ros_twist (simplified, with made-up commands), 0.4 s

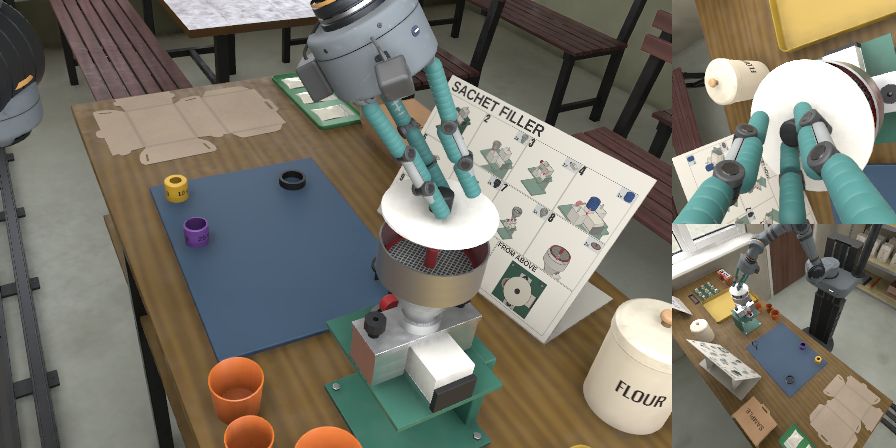R 586 -326 373, 41 -36 -84, -89 -37 -28, 27. Base. Camera 204 -689 710, 45 66 -60, 85 -52 7

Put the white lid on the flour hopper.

twist: {linear: {x: 0.000, y: -0.004, z: -0.053}, angular: {x: -0.02, y: 0.01, z: 0.00}}
gripper: {position: 0.000}
cmd_vel: {linear: {x: 0.000, y: 0.000}, angular: {z: 0.000}}
